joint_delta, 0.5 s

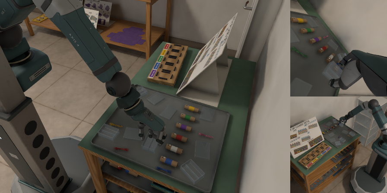R joints 98 44 97 1 -11, -22 -623 70, -12 0 -99, 1 -100 0, 28, tips 15 16 124, 15 75 125, 6 44 68. Torso joints 627. Base. Camera -452 -772 694, 68 28 -68, 38 -93 0

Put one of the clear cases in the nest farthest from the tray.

R465470530496485486t500505499i500495499m500500500 B500500500
